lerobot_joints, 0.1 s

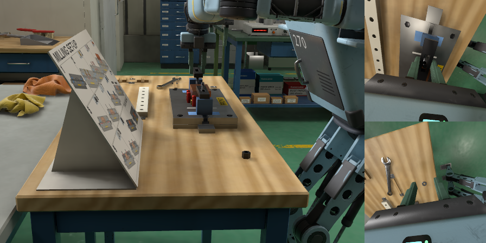R joints 109 97 -75 136 -82 97 -46, 301 -413 165, 0 0 -100, -100 7 0, 44. L joints 118 -2 -95 84 95 -85 -8, 438 -95 115, 0 0 -100, -100 7 0, 27. Torso joints 431. Base. Camera 678 1296 375, -13 -95 -30, -99 13 2
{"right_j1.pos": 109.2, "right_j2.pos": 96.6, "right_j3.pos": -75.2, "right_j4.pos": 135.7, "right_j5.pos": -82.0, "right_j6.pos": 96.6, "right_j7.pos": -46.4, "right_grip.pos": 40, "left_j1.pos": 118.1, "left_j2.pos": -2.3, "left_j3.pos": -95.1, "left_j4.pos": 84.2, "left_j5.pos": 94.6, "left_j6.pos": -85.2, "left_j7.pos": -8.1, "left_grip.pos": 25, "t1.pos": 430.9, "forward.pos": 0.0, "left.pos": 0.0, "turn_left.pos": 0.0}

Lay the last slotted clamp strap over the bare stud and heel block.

{"right_j1.pos": 109.2, "right_j2.pos": 96.6, "right_j3.pos": -75.2, "right_j4.pos": 135.8, "right_j5.pos": -82.0, "right_j6.pos": 96.6, "right_j7.pos": -46.4, "right_grip.pos": 40, "left_j1.pos": 117.7, "left_j2.pos": -2.4, "left_j3.pos": -95.4, "left_j4.pos": 84.1, "left_j5.pos": 94.1, "left_j6.pos": -85.0, "left_j7.pos": -8.0, "left_grip.pos": 1, "t1.pos": 430.9, "forward.pos": 0.2, "left.pos": -0.2, "turn_left.pos": 0.0}
